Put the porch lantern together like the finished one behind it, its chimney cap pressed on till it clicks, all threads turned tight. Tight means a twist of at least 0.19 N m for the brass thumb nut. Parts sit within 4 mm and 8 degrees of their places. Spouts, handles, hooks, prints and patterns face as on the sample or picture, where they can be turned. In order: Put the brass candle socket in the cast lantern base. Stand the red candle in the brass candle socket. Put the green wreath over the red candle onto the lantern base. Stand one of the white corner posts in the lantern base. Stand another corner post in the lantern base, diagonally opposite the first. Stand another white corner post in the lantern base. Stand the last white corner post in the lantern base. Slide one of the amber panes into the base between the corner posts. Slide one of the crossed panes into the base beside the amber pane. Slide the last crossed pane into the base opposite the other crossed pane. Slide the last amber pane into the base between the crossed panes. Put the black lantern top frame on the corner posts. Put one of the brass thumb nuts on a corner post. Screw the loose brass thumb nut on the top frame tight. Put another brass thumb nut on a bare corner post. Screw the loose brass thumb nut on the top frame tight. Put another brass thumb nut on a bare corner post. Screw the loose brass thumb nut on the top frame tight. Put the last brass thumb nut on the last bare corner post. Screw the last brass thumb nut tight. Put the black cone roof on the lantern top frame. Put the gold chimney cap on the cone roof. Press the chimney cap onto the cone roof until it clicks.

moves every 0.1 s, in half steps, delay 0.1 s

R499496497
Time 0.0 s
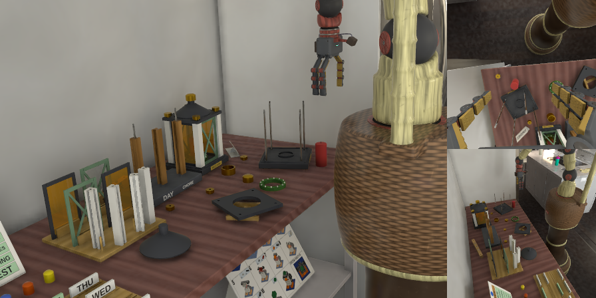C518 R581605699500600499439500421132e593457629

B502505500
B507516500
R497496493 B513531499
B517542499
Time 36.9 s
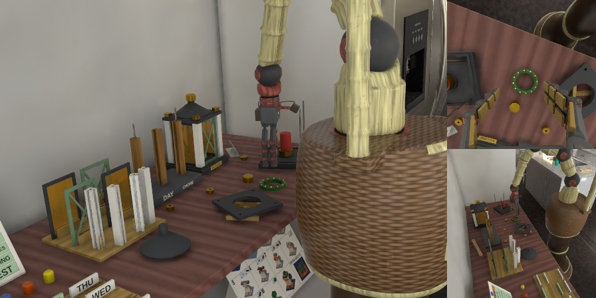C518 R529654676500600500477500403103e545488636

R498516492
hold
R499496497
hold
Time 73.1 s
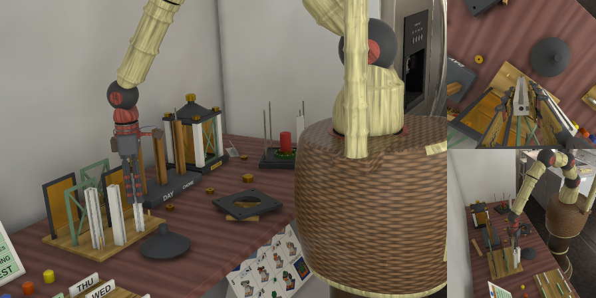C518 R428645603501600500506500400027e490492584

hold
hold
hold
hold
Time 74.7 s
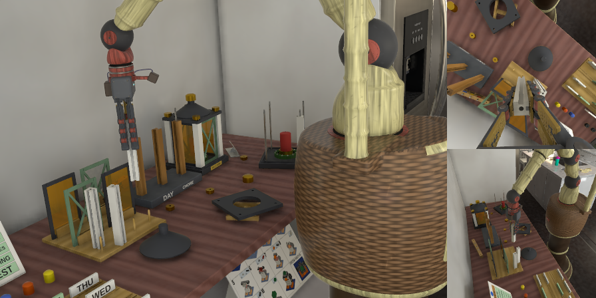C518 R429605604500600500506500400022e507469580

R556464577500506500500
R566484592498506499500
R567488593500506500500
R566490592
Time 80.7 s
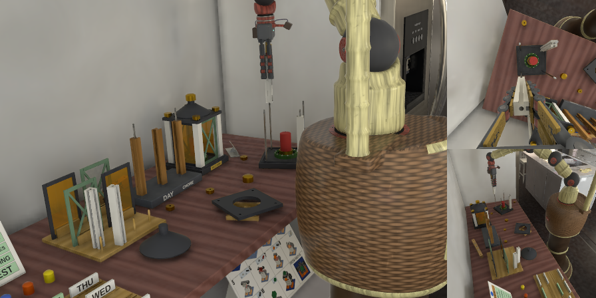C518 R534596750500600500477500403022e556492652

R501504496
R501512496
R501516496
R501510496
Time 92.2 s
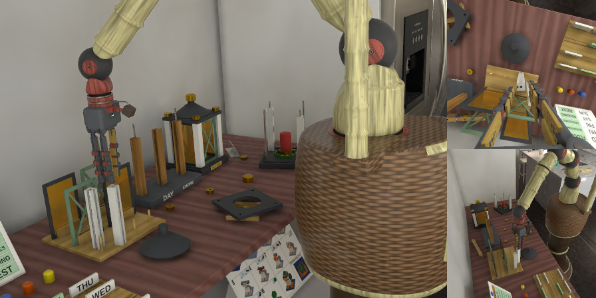C518 R417623584500600500464501407035e495481571

R501564503
R503570499500500500500
R504568498
R503554499
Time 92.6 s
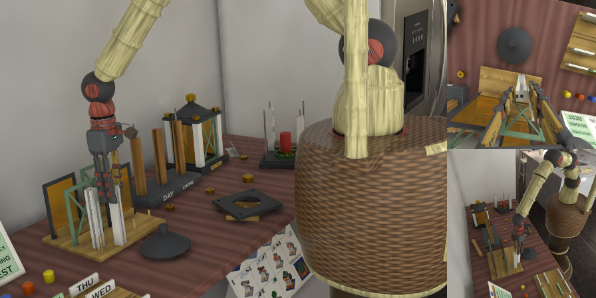C518 R417638585501600500463500407035e490490573

R504538501
R504516501
hold
hold
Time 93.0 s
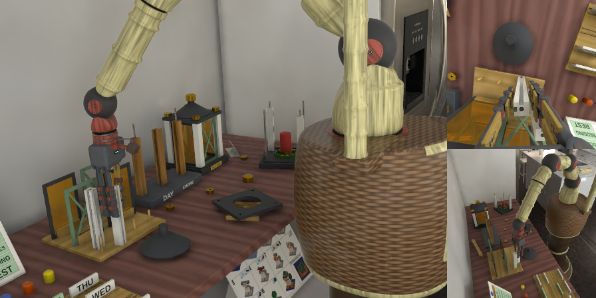C518 R417645585500600500463500407035e486496573

hold
R503496499500500500475
hold
hold
hold
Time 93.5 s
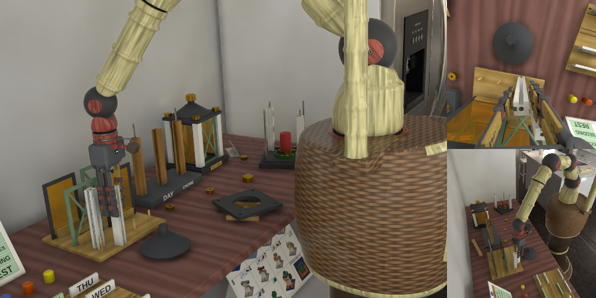C518 R417645584500600500463500407035e486496573

hold
hold
hold
hold
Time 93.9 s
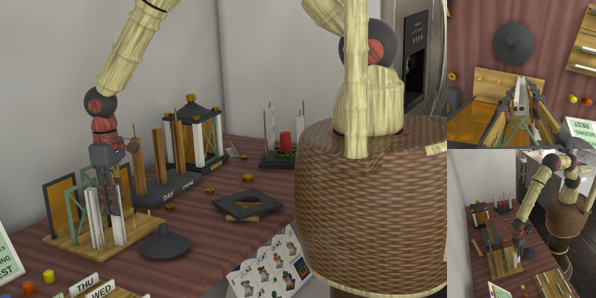C518 R417645585500600500463500407023e486496573

hold
hold
R502494501
R502478501
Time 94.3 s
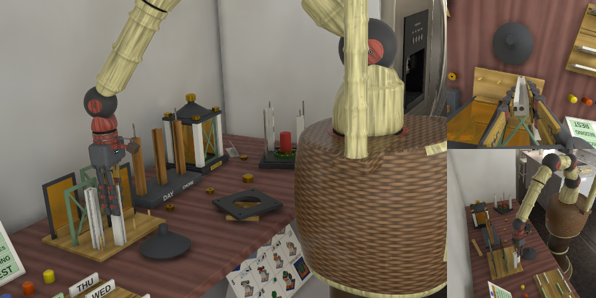C518 R417645585500600500463500407022e486496573

R504458501
R504434501
R506418499
R503408499
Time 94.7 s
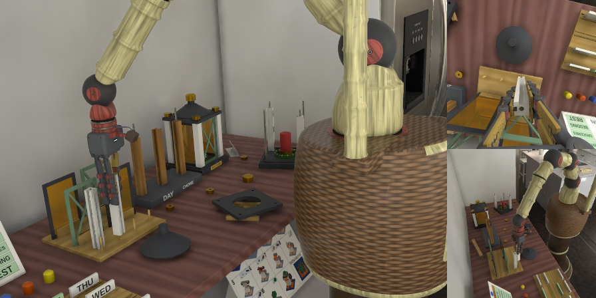C518 R417635585500600500463500407022e489490573

R504408501
R503408499
R502406501
R505406503
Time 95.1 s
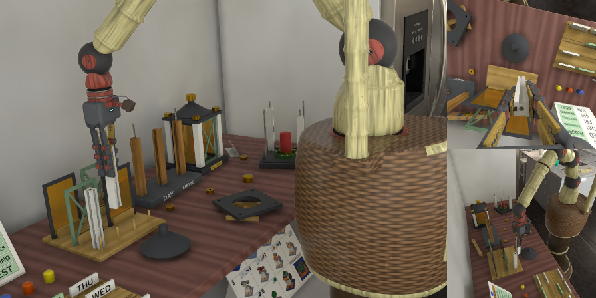C518 R417616585500600500463500407022e497479572

R512408511
R534430536500498500500
R553454564
R567474583
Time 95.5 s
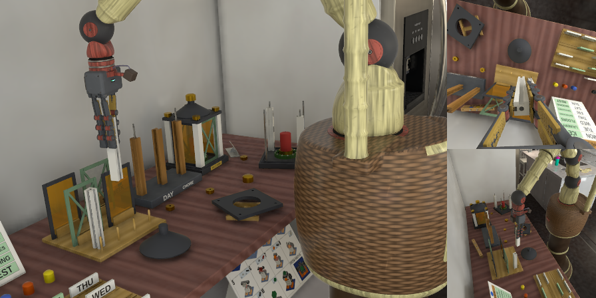C518 R422600590500600500464500407022e506469572

R569484587501498498500
R570492585501496498500
R569494584
R570492585501498498500
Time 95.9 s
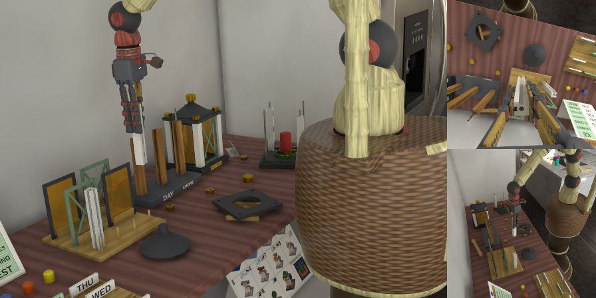C518 R436597608500600499465499406022e515464579

R571490583501498498500
R573490584501496498500
R572490586
R572492586503498499500
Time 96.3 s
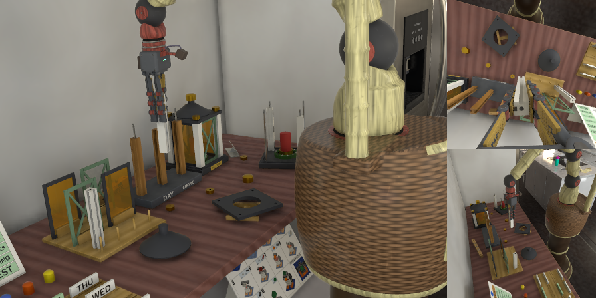C518 R450595627500600499468499405022e523461586

R570492585503498499500
R569490584
R570490585501496498500
R569492587
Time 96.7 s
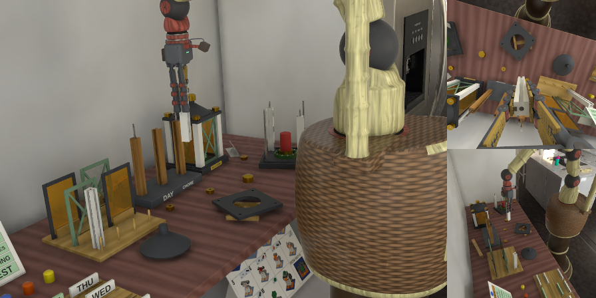C518 R465594645500600500469500405022e530459593

R570492585500498500500
R570492585500498500500
R572490586
R570490585503498499500
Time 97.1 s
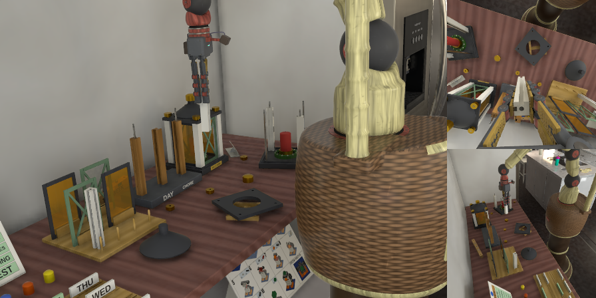C518 R480593664500600499471499404022e536460601

R569490584503496499500
R569492584
R569490584501498498500
R569490584501498498500
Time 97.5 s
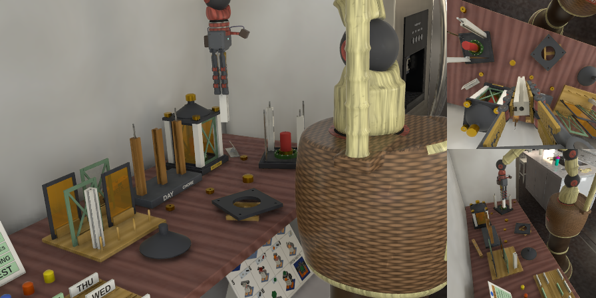C518 R494592683499600499473499404022e542461610

R570490582503498499500
R569492584503496499500
R567492583
R566494580501498498500
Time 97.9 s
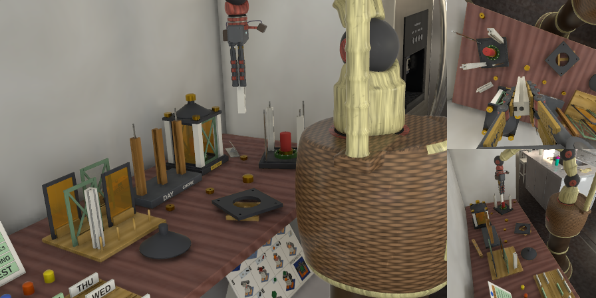C518 R509590702499600499475499403022e547465619

R563498575
R553500564503498499500
R542500548
R527498528
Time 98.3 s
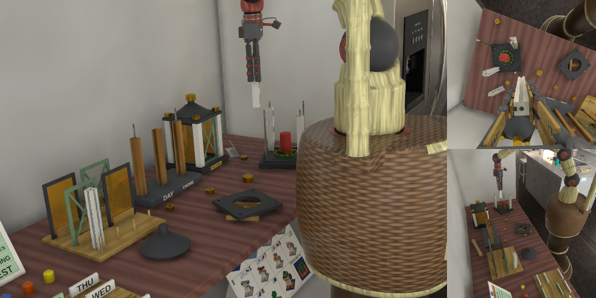C518 R522591718499600499476499403022e552470629

R513496514
R505496503
hold
hold
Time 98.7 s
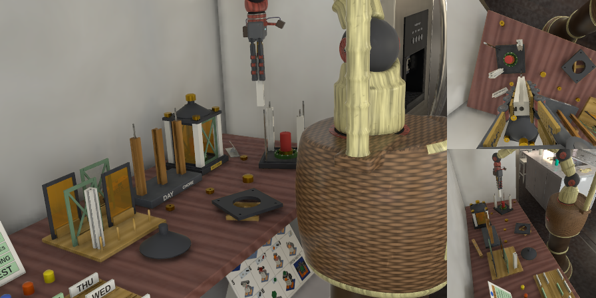C518 R524591721500600500476500403022e553472632

hold
hold
R498496496
R497496493
hold
